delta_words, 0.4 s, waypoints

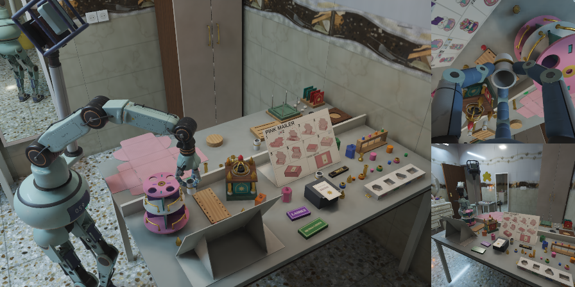R -140 990 1194, 0 100 0, -70 0 71, 30, tips 0 -22 146, 21 12 146, -20 11 146. Base. Camera 1271, -2 56 83, 100 4 0

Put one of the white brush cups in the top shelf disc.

R left 67 up 41 away 26 tipleft 1 close 15t500510496i486491493m513493494 B500500500
